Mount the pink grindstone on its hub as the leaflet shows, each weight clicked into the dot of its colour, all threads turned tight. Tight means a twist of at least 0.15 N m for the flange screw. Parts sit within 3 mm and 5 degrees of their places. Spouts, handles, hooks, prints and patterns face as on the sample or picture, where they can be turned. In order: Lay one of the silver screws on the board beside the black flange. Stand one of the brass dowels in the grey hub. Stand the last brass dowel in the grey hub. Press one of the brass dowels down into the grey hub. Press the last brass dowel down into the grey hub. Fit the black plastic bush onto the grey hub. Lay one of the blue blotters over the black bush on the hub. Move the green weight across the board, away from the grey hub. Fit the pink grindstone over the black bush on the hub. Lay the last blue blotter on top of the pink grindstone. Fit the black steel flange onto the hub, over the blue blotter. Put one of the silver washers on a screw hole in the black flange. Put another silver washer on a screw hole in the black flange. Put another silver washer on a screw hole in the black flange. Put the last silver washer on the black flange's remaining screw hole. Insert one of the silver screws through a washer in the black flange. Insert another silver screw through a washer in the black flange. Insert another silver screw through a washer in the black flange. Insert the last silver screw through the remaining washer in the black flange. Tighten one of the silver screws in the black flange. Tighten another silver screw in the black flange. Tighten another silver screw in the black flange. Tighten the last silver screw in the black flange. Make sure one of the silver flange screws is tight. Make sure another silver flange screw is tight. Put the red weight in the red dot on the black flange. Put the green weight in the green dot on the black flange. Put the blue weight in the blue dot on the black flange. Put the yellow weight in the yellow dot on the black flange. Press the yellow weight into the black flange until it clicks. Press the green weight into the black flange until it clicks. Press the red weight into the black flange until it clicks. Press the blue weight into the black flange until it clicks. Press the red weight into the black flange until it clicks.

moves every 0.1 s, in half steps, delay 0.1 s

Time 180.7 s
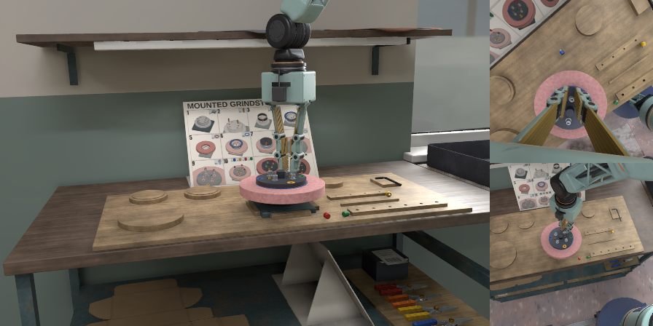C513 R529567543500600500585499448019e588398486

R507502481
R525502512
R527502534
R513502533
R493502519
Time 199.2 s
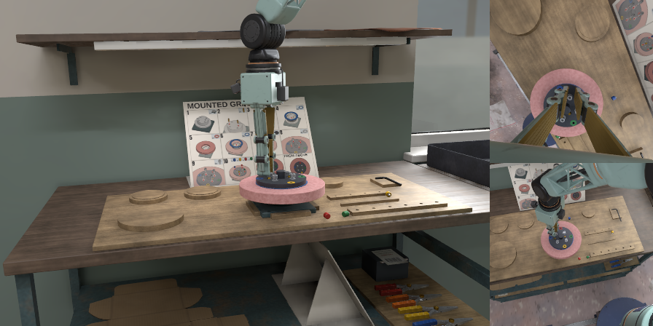C513 R514567538500600499529501596018e580401484

R501500492500416500500
R501498492500418500482
R501500496500442500500
R501500498500474500500
hold
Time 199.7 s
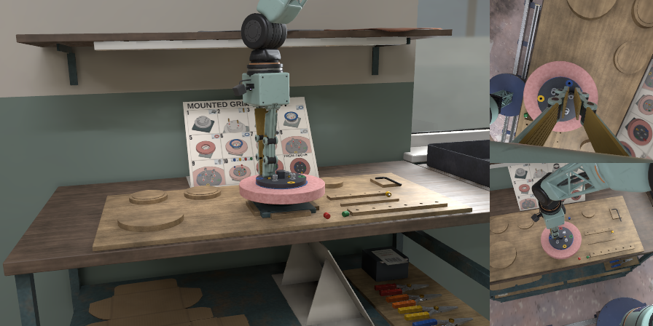C513 R515567535500600500459500591011e580400482

R500500500500502500500
R499500502500526500500
R498500506500560500500
R500500506500580500500
R500500506500584500500
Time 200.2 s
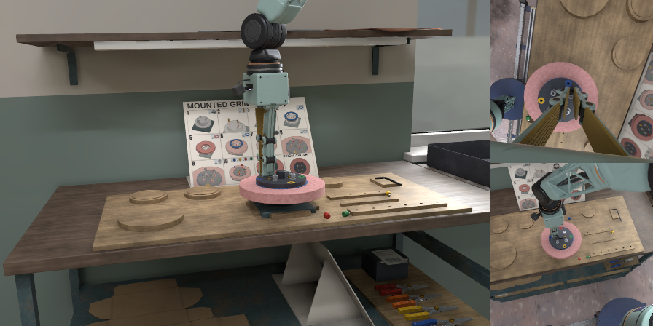C513 R514567536501600500476500597011e580401482

R500500504502566501500
R501500503502534501500
hold
hold
R501500503498530499500
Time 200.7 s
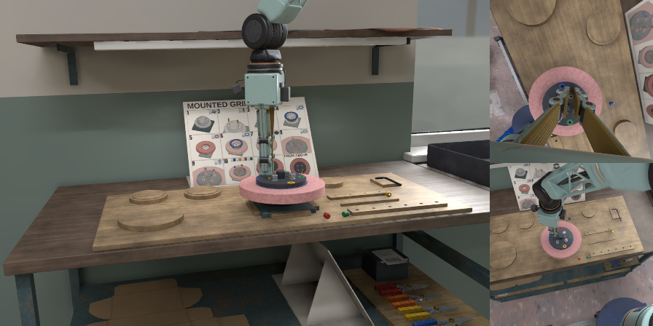C513 R514567537500600500521500598011e581400483

R502500505498560499500
R502500505500570500500
R502500505503566499500
R501500503503540499500
R499500502500514500500
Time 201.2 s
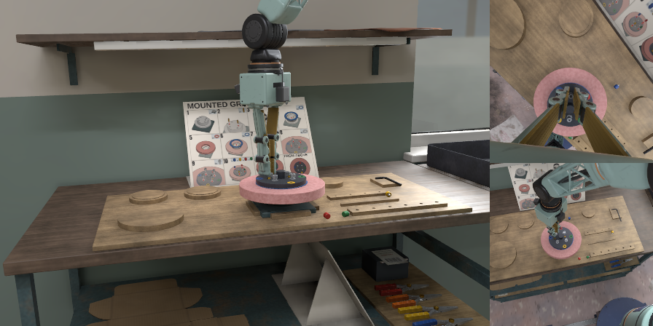C513 R515567538500600500563500578012e580401484

R500500500
hold
R500500500500500500510
R500500500500500500506
hold
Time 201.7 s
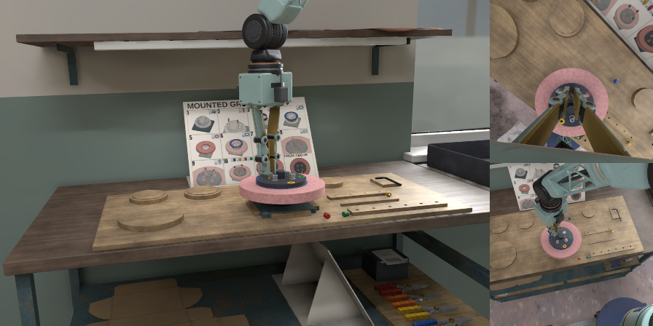C513 R515567538500600500567500574012e581401484

hold
hold
hold
hold
R500496500
R501488498
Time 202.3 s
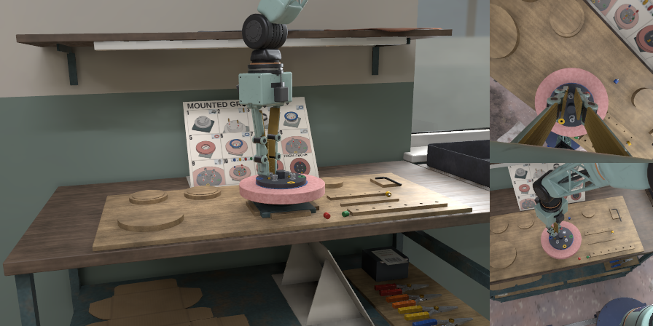C513 R515567538500600500567500574018e581401484

R509474495500498500500
R517464490500496500500
R537466476500490500500
R558476463500484500500
R570490454500480500500
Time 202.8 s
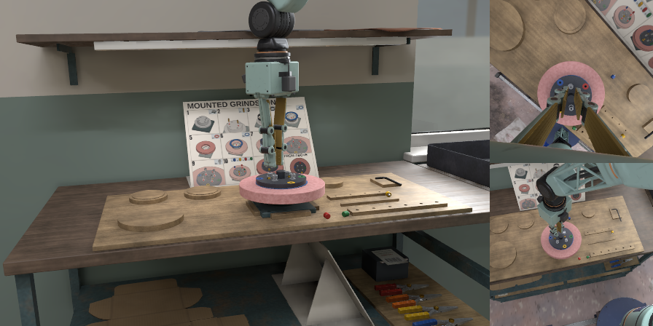C513 R521560534500600500563500577018e586396479

R571500455498480499500
R554516466499486497500
R534526479499492497500
R514534491497496497500
R505532498
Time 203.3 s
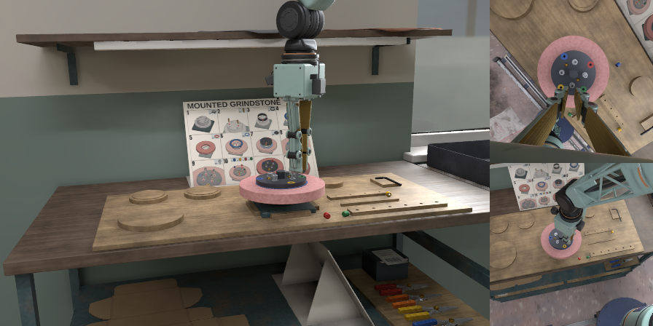C513 R535563525499600501553500585018e595390473

R500522500
R500510500
R500502500
hold
hold
hold
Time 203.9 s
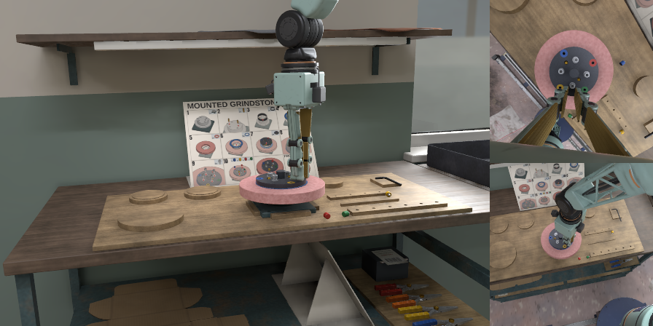C513 R535567525500600499552500585018e592392476

R502500505
R502500512
R486500520
R464502525
R462500515
R481500493
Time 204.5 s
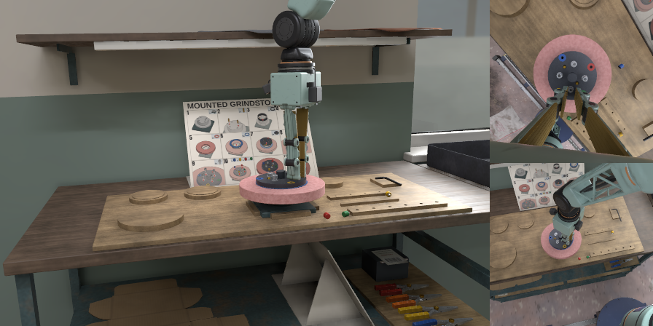C513 R532567528500600499552501585019e590394478

R504502478
R532502474
R536502486
R520502508
R490500524
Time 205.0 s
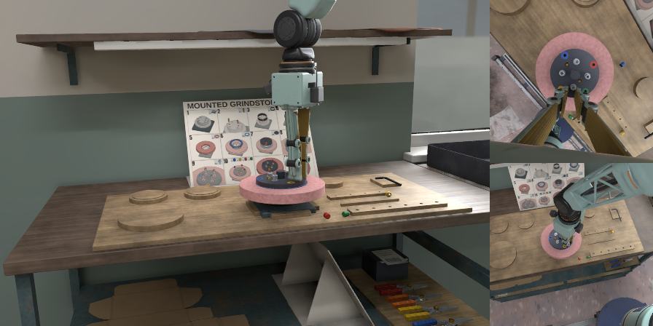C513 R535567525500600500552500585018e592392476

R466500525
R462500515
R481498493
R504498478
R525500475
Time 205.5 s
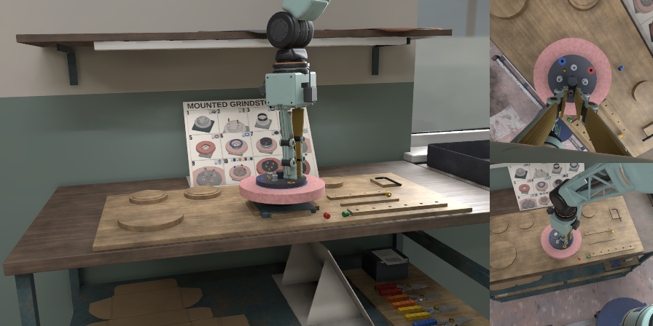C513 R531567528502600499553500585019e589394478

R533500487
R519500507
R490500526
R468500526
R464502514
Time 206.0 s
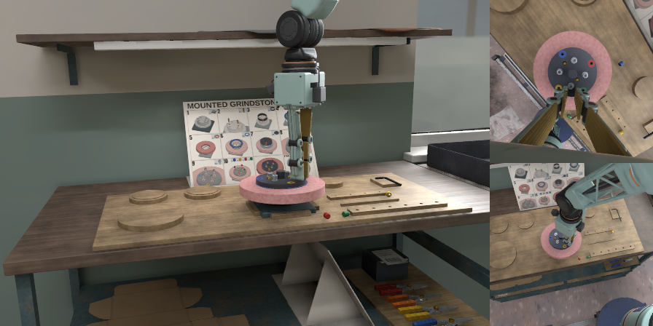C513 R534567527500600499552501585020e592393477

R481500493
R505502476
R530502473
R536502486
R520502508
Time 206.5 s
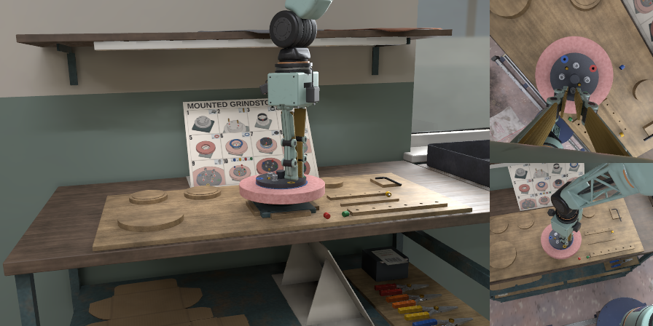C513 R533567526500600500552500585019e591392476

R490500526
R466498525
R462500515
R481500493
R505502476
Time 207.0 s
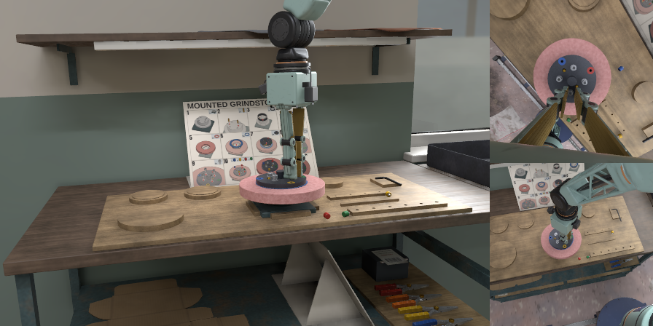C513 R531567528501600498552501585019e589394478

R532502474
R536504486
R520504508
R490504524
R466500525
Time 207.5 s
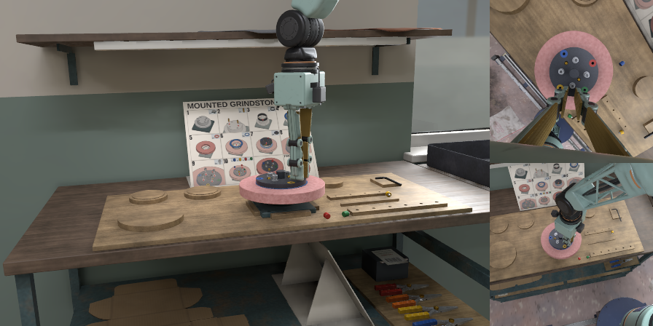C513 R535567526500600500552500585018e593392476

R462500515
R481500493
R504500478
R525502474
R532500489
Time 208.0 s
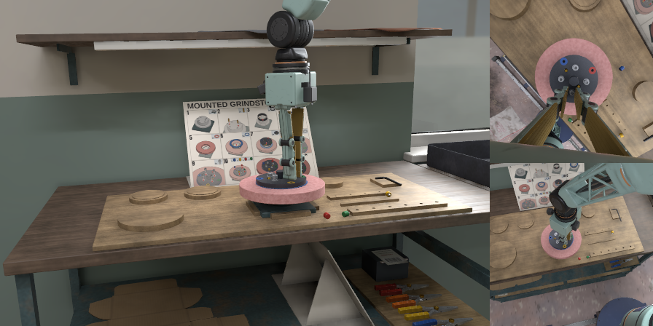C513 R531567527501600500553500585019e590393477

R518500509
R490500526
R466500525
R464500514
R481502493
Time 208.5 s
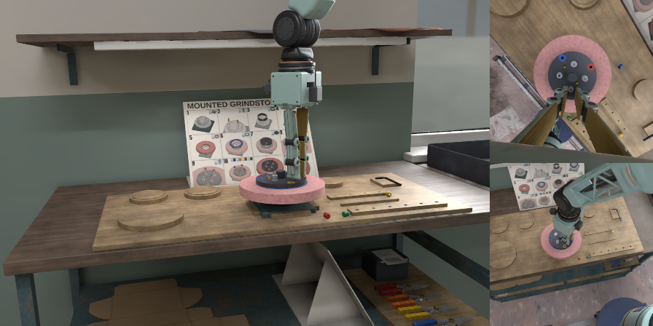C513 R532567528500600499552501585019e591393478

R510502474
R531502471
R528502477
R511502487
hold
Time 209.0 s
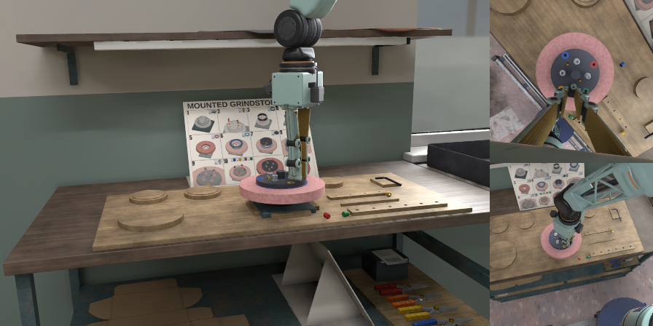C513 R534567524500600501553500585019e592392475

hold
hold
hold
R505502509
R507502520
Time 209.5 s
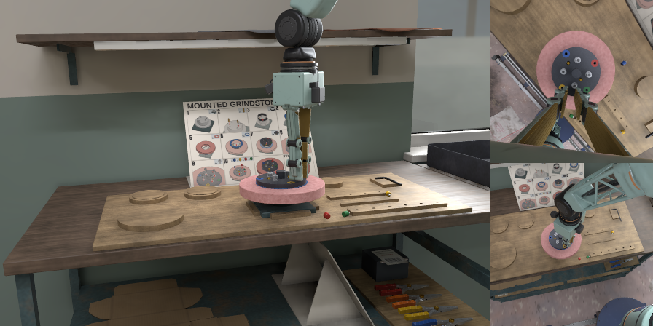C513 R534567524500600500553500585018e592392475

R489502528
R466500525
R464502514
R481502493
R505502476
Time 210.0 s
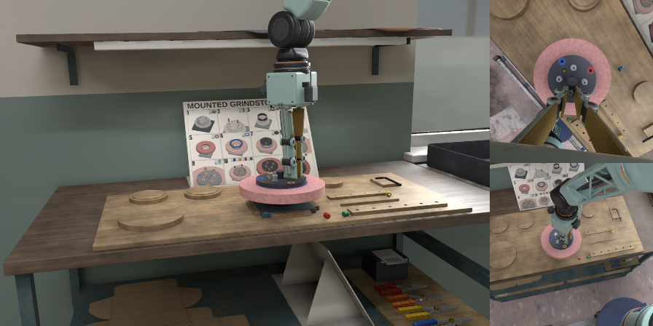C513 R531567529501600498552501585018e589394478

R530502473
R535502488
R520500508
R490500524
R466500525
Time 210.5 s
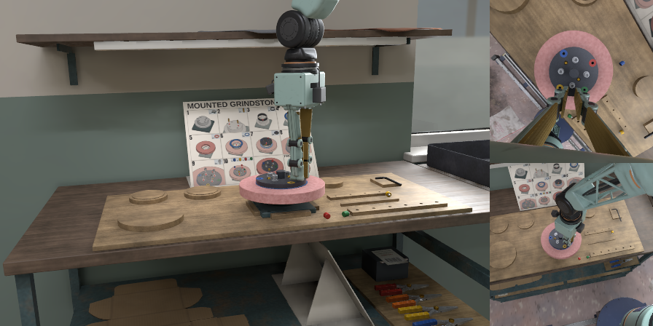C513 R535567526500600500552500585018e593392476

R463502513
R480502492
R505502476
R531502476
R536502486
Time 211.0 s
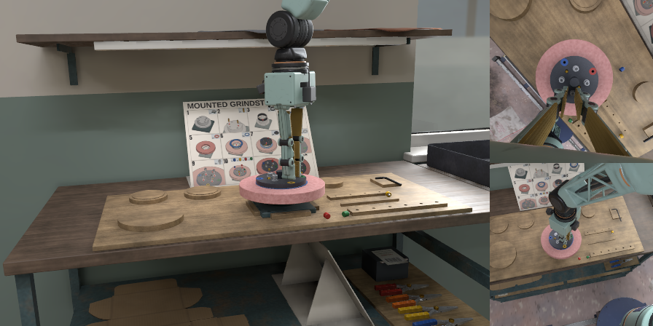C513 R531567527501600500552500585019e590393477

R520502508
R490500526500500500500
R466498525
R459500516
R479504494
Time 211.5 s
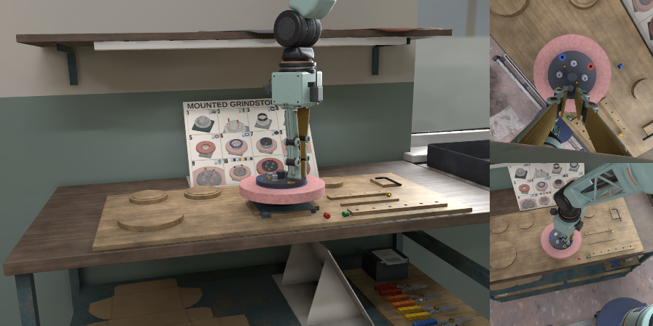C513 R532566528500600499552501585019e591393478

R508502475
R532502474
R537502487
R520502510
R490500526
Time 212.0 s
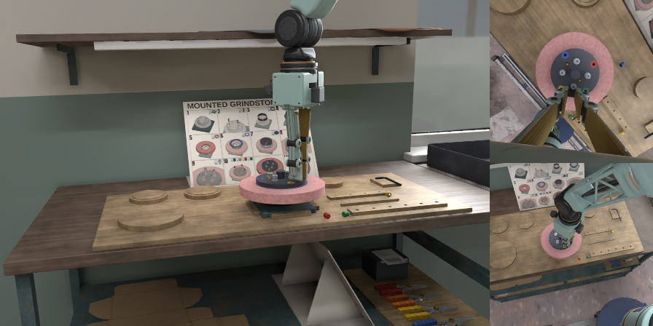C513 R535567525499600501552500585018e592392475

R466500525
R465502512
R480502492
R507502477
R529502475502494501500
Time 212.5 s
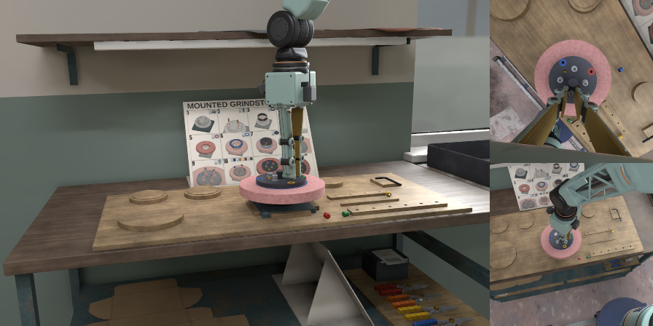C513 R530567528501600499552500585018e589394478

R526502489500466500500
R505502510498436499500
R495502519498422499500
R497500512498420499500
R500500506500420500500
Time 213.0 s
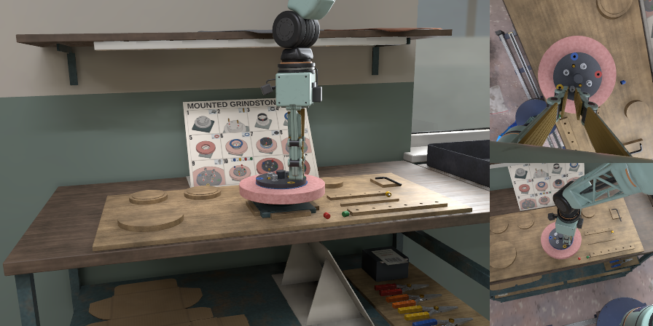C513 R533567527500600500516500599018e591393477

R498500506500420500500
R498500506500434500482
R499500504500466500500
hold
hold
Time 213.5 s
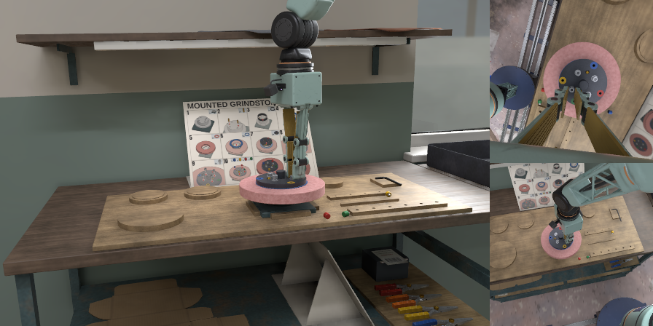C513 R533567529500600499457501590013e591393478

R500500500
hold
R501500498500516500500
R501500496500548500500
R502500494500572500500
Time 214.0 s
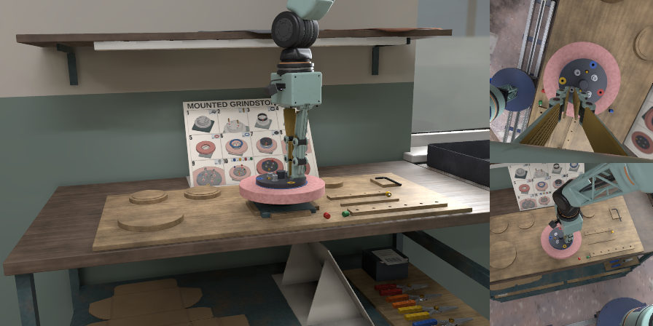C513 R533567529500600500465500594011e591393478

R500500494500580500500
R500500494498574499500
R500500496498548499500
hold
hold
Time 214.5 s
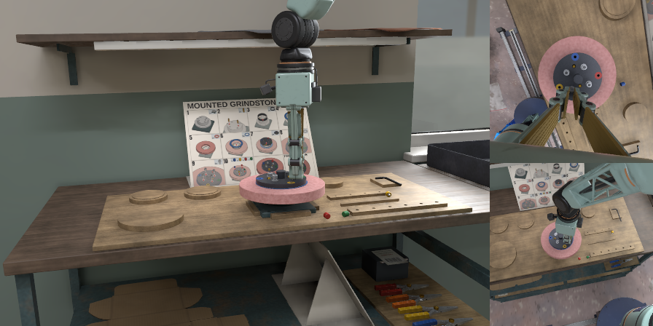C513 R533567527501600500521500598011e591393477

R502500501
R500500500500506500500
R501500498500530500500
R500500496500556500500
R498500495500570500500
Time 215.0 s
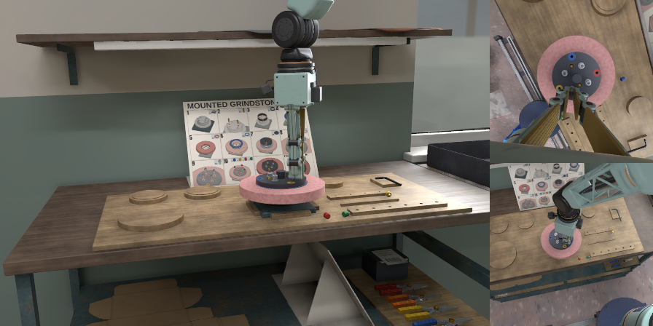C513 R533567527500600500530500596011e591393477

R497500497500566500500
R498500499500542500500
hold
hold
hold
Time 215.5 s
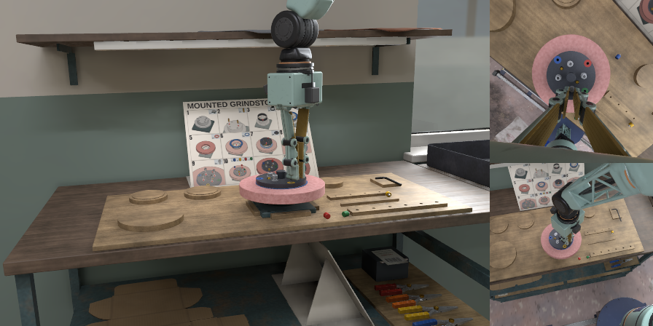C513 R533567526500600500568500574012e591393476

R500500500500500500510
R500500500500500500506
hold
hold
R500498500
R500492500
